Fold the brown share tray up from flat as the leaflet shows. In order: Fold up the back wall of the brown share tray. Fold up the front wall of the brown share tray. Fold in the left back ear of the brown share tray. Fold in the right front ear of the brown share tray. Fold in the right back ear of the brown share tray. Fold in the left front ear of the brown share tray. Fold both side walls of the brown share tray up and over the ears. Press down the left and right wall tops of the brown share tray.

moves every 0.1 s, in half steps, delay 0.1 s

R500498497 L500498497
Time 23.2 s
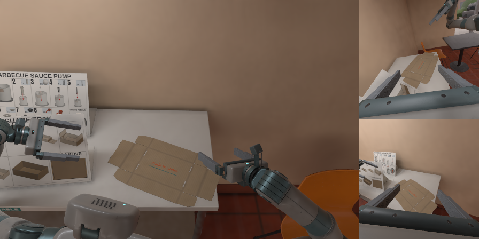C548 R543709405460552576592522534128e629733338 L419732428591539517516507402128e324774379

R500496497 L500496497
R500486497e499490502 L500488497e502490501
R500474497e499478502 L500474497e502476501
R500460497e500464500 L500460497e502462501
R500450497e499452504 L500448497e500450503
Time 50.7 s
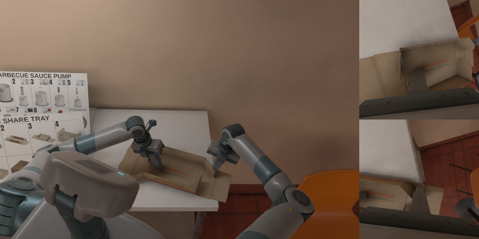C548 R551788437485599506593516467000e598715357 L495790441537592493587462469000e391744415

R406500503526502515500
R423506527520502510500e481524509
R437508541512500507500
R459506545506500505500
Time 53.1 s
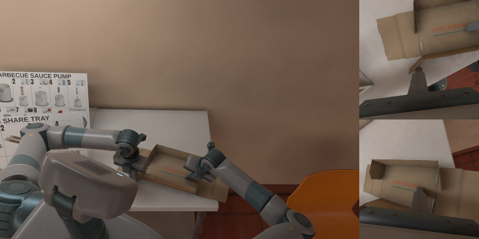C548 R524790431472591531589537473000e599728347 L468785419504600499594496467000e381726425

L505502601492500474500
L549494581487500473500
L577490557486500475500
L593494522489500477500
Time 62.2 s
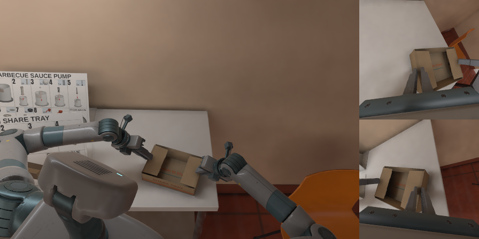C548 R535775429466583544587545481013e611721333 L482775445553583516583454468013e363725417

R482502504496500489500e484494538 L515502494505498514500
R479508505494502478519 L518508493509496522519
R483516503494506468500 L516514492510494530500
R486520499492508464500 L512518494512494534500
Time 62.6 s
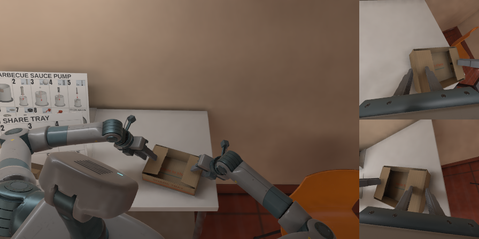C548 R533776429471586542590540480046e609720338 L484776444547586519586460468046e368726419

R491520498491508461500 L508518493514494538500e591498535
R494518498490508460500 L504518495515492541500
R500516497488508459500 L500516497515492541500
R502516497489506462500 L496516499511492538500
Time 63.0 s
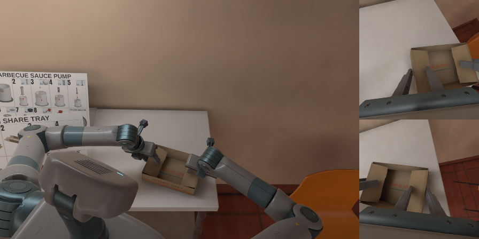C548 R531779429492592538595519475046e602720349 L485779443528592527593481469046e382727425

R506522495493504472500 L490522500509496529500
R509528494496502485487 L487528500504498515487
R513532492 L484532501
R516528492500502497481 L484528501502500501489
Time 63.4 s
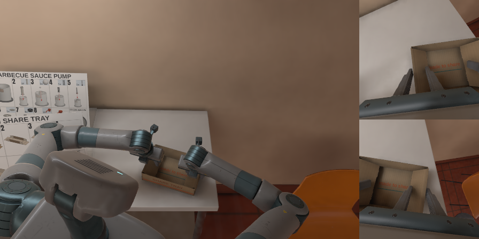C548 R532783429509594534596501472041e595720357 L484783444511594532596499471033e393727427

R516520492 L483520503
R512514494500500500490 L489514502500500500490
R514504495500500500491 L488504503500500500492
R512504497498500499492 L488506503500500503492
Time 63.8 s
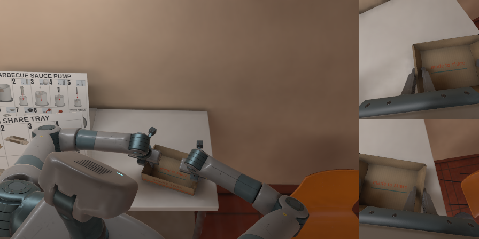C548 R534786428510594533596500471017e596722355 L482786444511594533596499471016e390728426

L490504503500500503500
R507504498500500497493 L494506501500498503494
R503506500500498497495
hold
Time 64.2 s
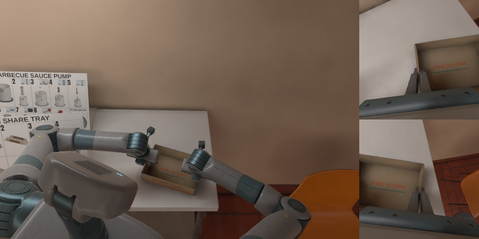C548 R535786428510594533596500471007e596722355 L481786444511594533596499471006e389728426

R498504499 L501504498
R498504499500500500500
L501504498500500500490
hold
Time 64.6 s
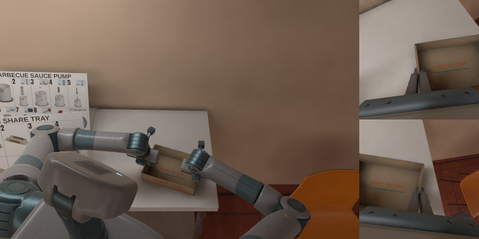C548 R535786428511594533596499471006e596722355 L481786444510594533596500471006e390728426

hold
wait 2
R498510499500500500509 L501510498
R498514499 L501514498
R498518499 L501520498
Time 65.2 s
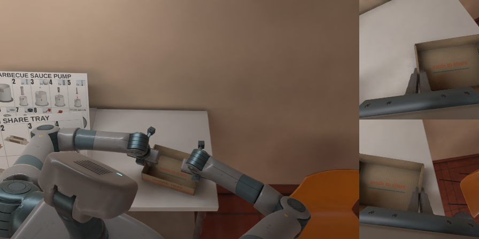C548 R535787428511594533596499471006e596722355 L481786444510594533596500471006e390728426

R498520499 L501524498
R498520499499498502500 L501526498
hold
hold
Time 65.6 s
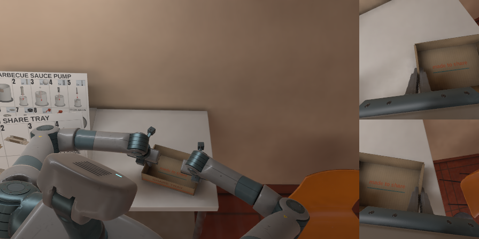C548 R535788428511594533596499471007e596723355 L481786444510594533596500471006e390728426

hold
hold
L501526498498498499514
hold
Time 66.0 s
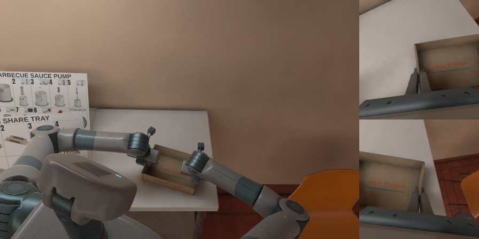C548 R535789428511594533596499471007e596723355 L481786444510594533596500471006e390728426

hold
L500500500501500498488
hold
hold
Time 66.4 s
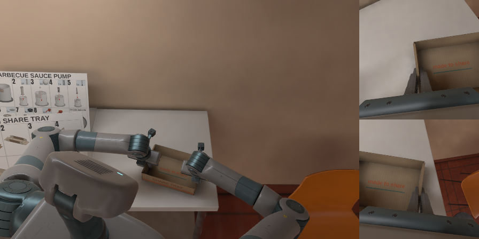C548 R535790428510594533596500471007e596723354 L481790444509594532596500472006e390730425

R498500499
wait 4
R498500499500500500514 L500498497501500498507
R498500499500500500507
hold
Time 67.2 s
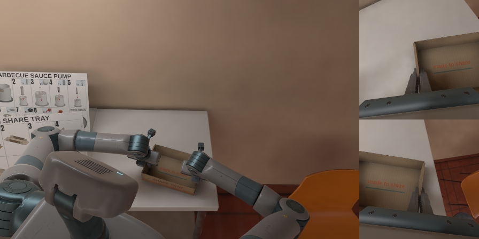C548 R535790428510594533596499471008e596723354 L481790444510594533596500471013e390730425

hold
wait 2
R500468500e507480508 L500468500
R501436498e510464513 L500436500
R501406498e514450518 L500408500
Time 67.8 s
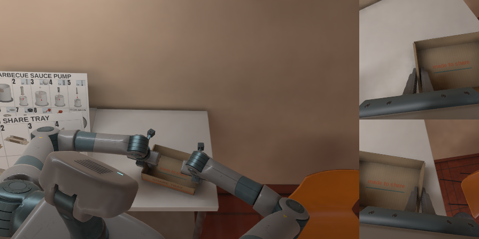C548 R535789428510594533596499471013e596723355 L481789444510594533596500471013e389730425

R501402496e513450517 L497404498
R509426494 L488426499
R518454493 L480454503
R518490493 L482488504
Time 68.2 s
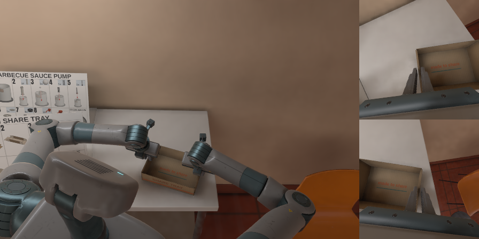C548 R536774428510594533596500471013e598715357 L481774445511594533596499471013e390723429

R511510496 L489510502
R505522496 L496522499
R501522498 L498522499
R500514497 L498514499
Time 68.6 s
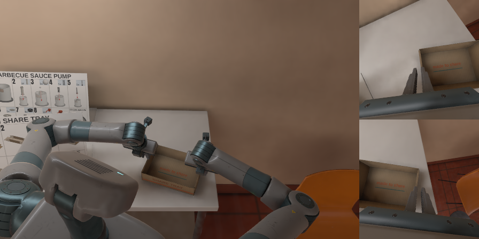C548 R538774427510594533596500471013e600714355 L478774445510594533596499471013e387722428

R500512497500500500500
hold
hold
R501474496498500499505 L498474499499500502505
